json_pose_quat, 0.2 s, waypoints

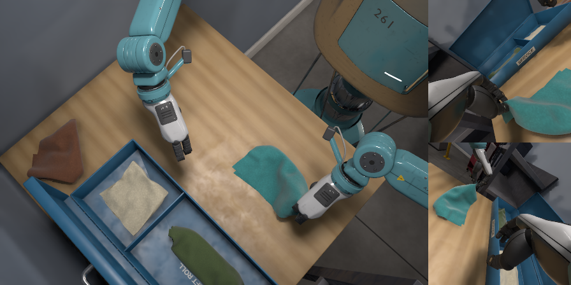R 557 -204 1002, 2 5 -100, 42 90 5, 42, tips 15 18 124, 21 76 125, 4 76 125. L 468 97 957, 4 0 -100, -100 1 -4, 0, tips 16 -37 125, 22 -53 126, 4 -52 125. Base. Camera 682 18 1773, -22 -20 -96, -69 72 1
{"right": {"position": [0.557, -0.204, 1.002], "rotation": [0.007, 0.217, 0.976, 0.026], "gripper": 0.042, "thumb": [0.015, 0.018, 0.124], "index": [0.021, 0.076, 0.125], "middle": [0.004, 0.076, 0.125]}, "left": {"position": [0.468, 0.097, 0.957], "rotation": [0.017, -0.702, 0.711, -0.014], "gripper": 0.000, "thumb": [0.016, -0.037, 0.125], "index": [0.022, -0.053, 0.126], "middle": [0.004, -0.052, 0.125]}, "base": [0.000, 0.000, 0.000]}

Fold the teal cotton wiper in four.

{"right": {"gripper": 0.043}, "left": {"position": [0.468, 0.112, 0.947], "rotation": [0.024, -0.700, 0.714, -0.021], "thumb": [0.017, -0.055, 0.118], "index": [0.020, -0.042, 0.121], "middle": [0.004, -0.047, 0.122]}}
